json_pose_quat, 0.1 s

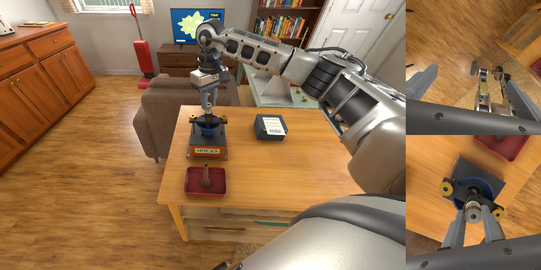R 509 -257 236, 0 0 -100, -21 98 0, 26. L 417 288 426, 0 0 -100, 0 -100 0, 110. Base. Head -27 46. Camera 112 -36 547, 62 -31 -72, -45 -89 0
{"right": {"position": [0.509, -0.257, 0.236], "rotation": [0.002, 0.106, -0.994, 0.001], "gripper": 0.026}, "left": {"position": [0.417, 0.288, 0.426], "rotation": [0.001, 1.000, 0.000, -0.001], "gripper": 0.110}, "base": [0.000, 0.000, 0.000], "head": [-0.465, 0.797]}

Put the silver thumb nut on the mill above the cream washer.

{"right": {"position": [0.509, -0.257, 0.232], "gripper": 0.020}}
